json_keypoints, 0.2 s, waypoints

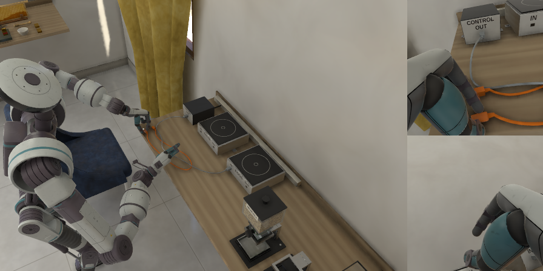R 654 64 117, 81 58 -5, 40 -48 78, 16, tips 22 33 153, 23 83 155, 8 54 93. L 559 368 22, 20 -32 -93, -91 -40 -6, 12, tips 14 -22 154, 28 -52 148, 8 -56 80. Base. Camera 328 -1290 1561, 24 67 -70, 94 -34 0
{"right": {"points": [556.3, -6.0, 123.3, 646.5, 72.5, 103.1, 660.7, 55.2, 131.0], "thumb": [21.6, 32.5, 153.0], "index": [22.9, 83.2, 155.0], "middle": [8.5, 54.3, 92.6]}, "left": {"points": [534.5, 406.3, 133.4, 544.5, 362.0, 21.2, 573.3, 374.7, 23.2], "thumb": [14.0, -22.0, 153.7], "index": [27.9, -52.0, 148.3], "middle": [8.5, -55.9, 79.7]}, "base": [0.0, 0.0, 0.000]}

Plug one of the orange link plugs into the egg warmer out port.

{"right": {"points": [558.8, -5.6, 122.0, 648.9, 72.9, 101.6, 663.2, 55.6, 129.5], "thumb": [21.8, 32.6, 153.0], "index": [22.8, 83.0, 155.0], "middle": [8.4, 54.3, 92.8]}, "left": {"points": [539.9, 407.9, 132.2, 552.2, 363.7, 20.5, 577.2, 375.2, 22.0], "thumb": [21.0, -35.0, 152.7], "index": [23.9, -77.1, 154.3], "middle": [8.5, -54.2, 87.9]}, "base": [0.1, 0.0, 0.000]}
